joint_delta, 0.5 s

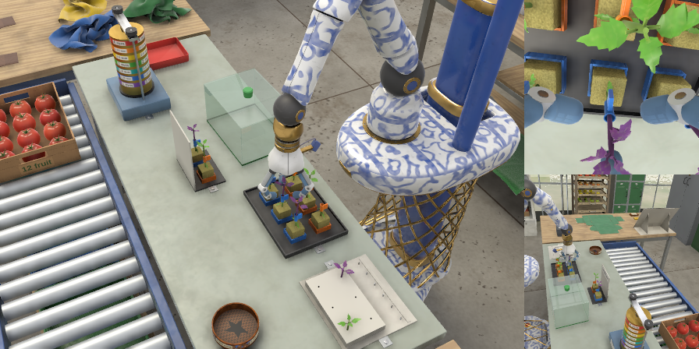R joints 9 23 19 126 -9 28 -52, 432 66 98, 6 6 -100, 37 93 8, 48, tips 0 -32 133, 28 16 133, -27 16 133. Torso joints 545. Base. Camera 909 907 1105, -32 -64 -70, -90 44 0

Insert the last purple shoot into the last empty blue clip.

R517411557510535582465501t500500501i500500500m500500500 B500500500
